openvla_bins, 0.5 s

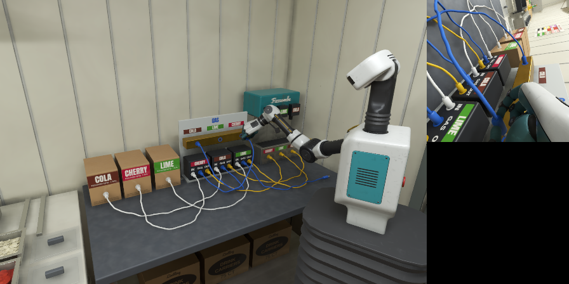R 189 -16 1596, -29 59 75, -87 18 -47, 4, tips 18 33 107, 19 59 108, 7 45 63, -10 43 55, -22 42 51. Base. Camera 753, 0 -94 -35

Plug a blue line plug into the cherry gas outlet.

126 127 133 128 127 128 0 128 128 128 128 128 128 128 128 128 128 128 128 128 128 128 128 128 128
